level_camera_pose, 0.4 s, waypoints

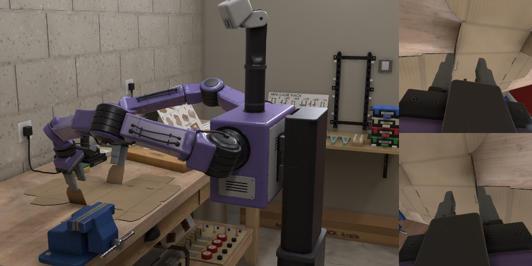R -312 520 1850, -15 92 -36, 34 39 86, 40. L -408 521 1609, 14 92 37, 34 -39 86, 40. Base. Camera 1487, 0 22 98, 100 0 0
R422630712485592464534539586040 L398630652514592537534461586040 B500500500

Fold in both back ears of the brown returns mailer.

R417633701486593465535538586040 L403633664514592536534461586040
